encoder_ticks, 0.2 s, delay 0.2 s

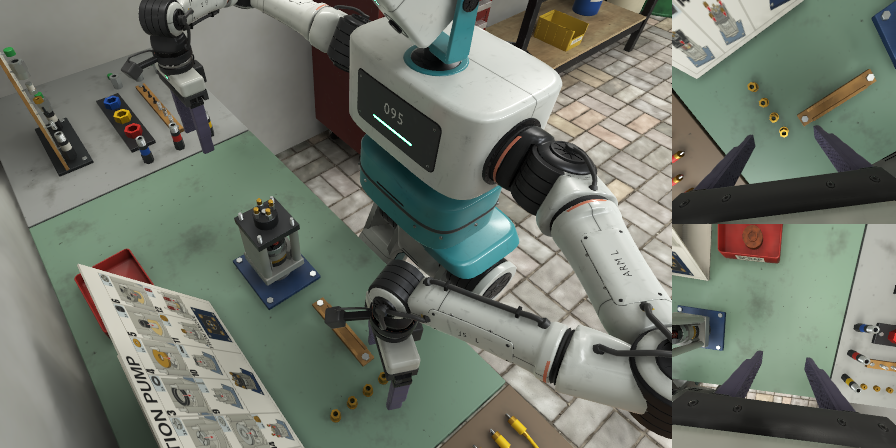R joints 118 75 -102 115 -77 100 -142, 377 -361 192, 0 0 -100, 4 -100 0, 77. L joints 103 61 -115 133 85 -76 48, 329 235 45, 0 0 -100, -39 -92 0, 108. Torso joints 346. Base. Camera 574 458 815, -36 -54 -76, -82 57 -1
3392,2902,882,3354,1168,3189,430,77,3218,2740,742,3556,3018,1186,2596,108,346,0,0,2048

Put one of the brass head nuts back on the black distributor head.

3392,2902,882,3354,1169,3189,430,77,3219,2740,743,3556,3019,1185,2596,36,346,0,0,2048
